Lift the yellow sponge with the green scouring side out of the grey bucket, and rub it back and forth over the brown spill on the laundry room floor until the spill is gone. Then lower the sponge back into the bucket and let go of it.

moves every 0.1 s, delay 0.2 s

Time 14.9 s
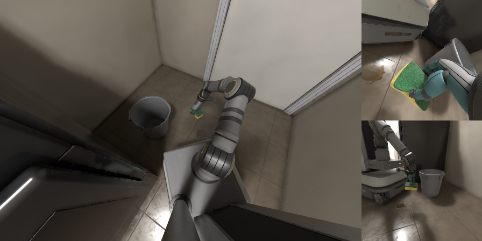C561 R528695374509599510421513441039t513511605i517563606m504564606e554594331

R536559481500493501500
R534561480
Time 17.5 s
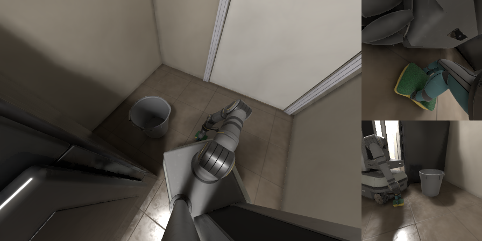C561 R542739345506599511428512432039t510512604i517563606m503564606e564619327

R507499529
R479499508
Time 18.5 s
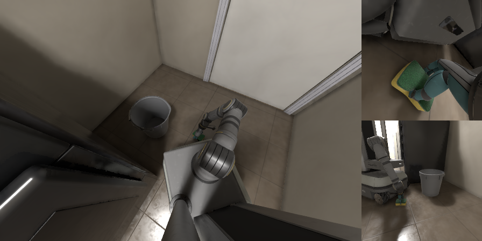C561 R531739347507599511428513432040t514510605i517563606m503564606e557619331

R546500543
R548500532
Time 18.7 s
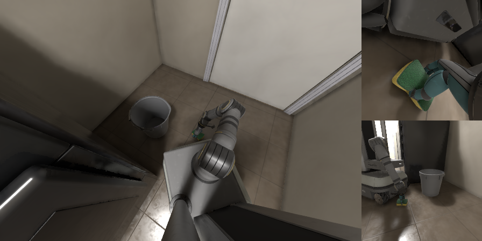C561 R533739354507599511428512432039t514512605i518563606m503564606e557622331

R531500506
R509500479
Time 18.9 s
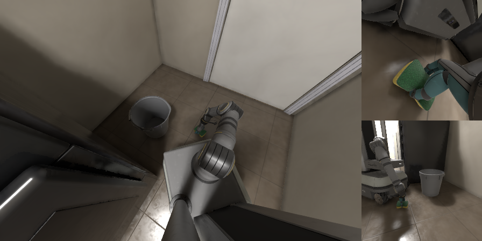C561 R540739360506599511428512432038t513512605i517563606m503564606e556627330

R483500460
R466500453
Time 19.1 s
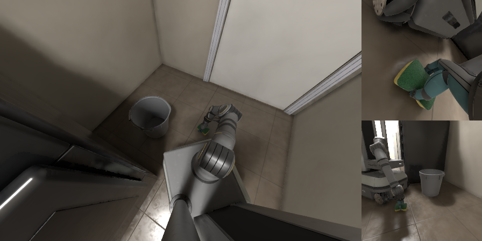C561 R545739361506599511428512432038t512512605i517563606m503564606e558627329

R458499453
R460497460
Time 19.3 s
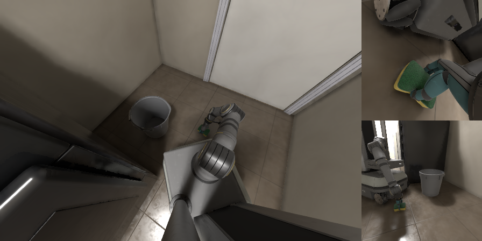C561 R543739355507599511428513432040t511510605i517563606m503564606e560622329

R471488476e494478506
R483476495
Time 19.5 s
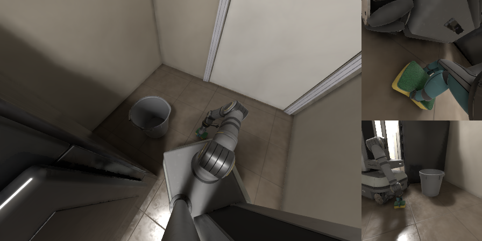C561 R536739348507599512428513432041t512510605i517562606m503564606e560618330

R492462512
R494452521
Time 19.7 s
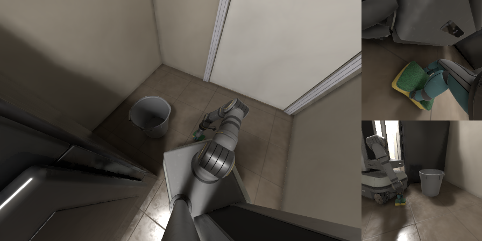C561 R532737344507599511428513432040t512510605i517562606m503564606e559615331

R493447524
R491445525
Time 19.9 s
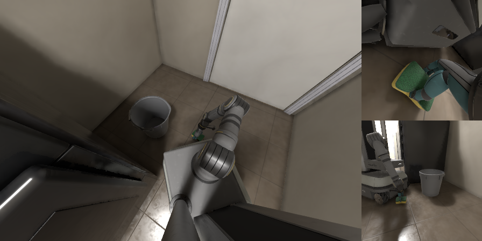C561 R530731346507599511428513432040t513510605i517562606m503564606e558609331

R488444526500501500500
R486445525500503500500
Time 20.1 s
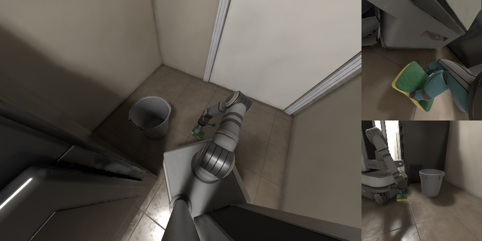C561 R529723350507599511428513432040t513510605i517562606m503564606e558602331

R483445525500506500500
R482448524500508499500
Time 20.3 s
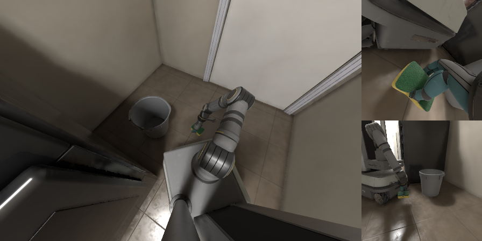C561 R527714354507599511428513432040t513510605i517562606m503564606e557596330

R482454521500508499500
R484463517500507499500
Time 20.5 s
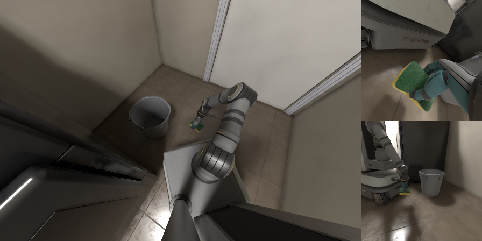C561 R525705358507599511426513435040t513510605i517562606m503564606e555590329

R489476510
R494488505500503500500
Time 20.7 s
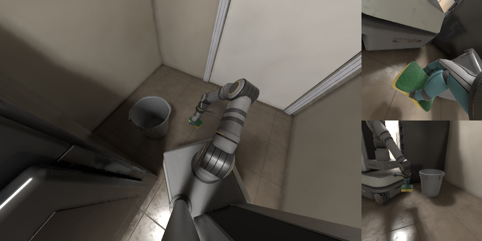C561 R522698361509599511423514438040t513510605i517562606m503564606e553586329

hold
hold
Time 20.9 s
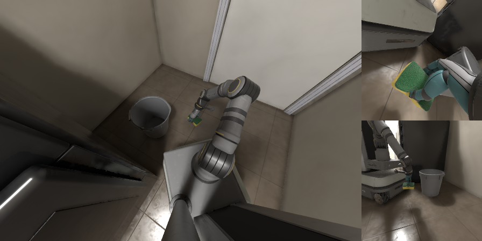C561 R520694363509599511421514440040t513510605i517562606m503564606e553584328

hold
hold
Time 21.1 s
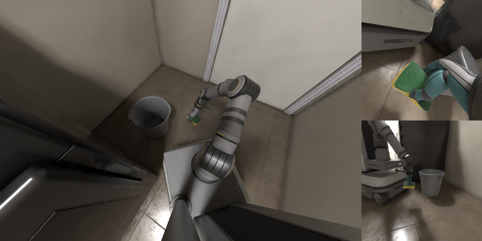C561 R520694363509599511421514441040t513510605i517562606m503564606e553584328

hold
hold
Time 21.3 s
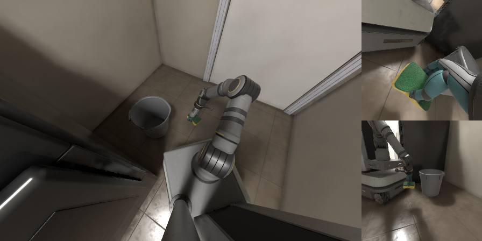C561 R520694363509599511421514441040t513510605i517562606m503564606e553584328

R501500501
hold
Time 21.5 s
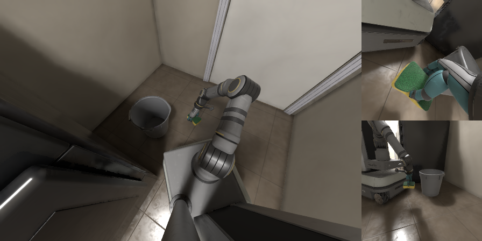C561 R520694363509599511421514441040t513510605i517562606m503564606e553584328

hold
R500500500
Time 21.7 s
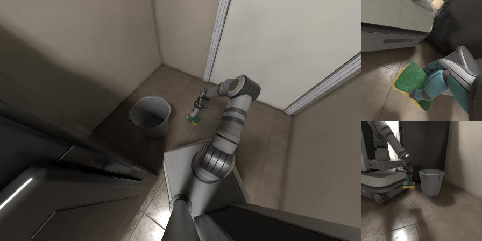C561 R520694363509599511421514441040t513510605i517562606m503564606e553584328

hold
hold
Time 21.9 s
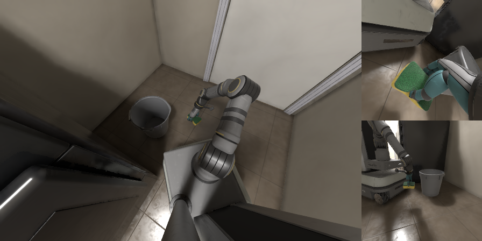C561 R520694363509599511421514441040t513510605i517562606m503564606e553584328

R494489504500503500500
R487477510500506499500
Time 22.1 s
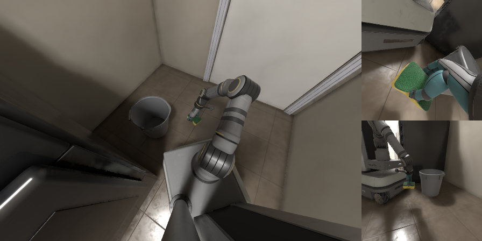C561 R520694363509599511421514441040t513510605i517562606m503564606e553584328

R477463516500510498500
R468454521500513498500
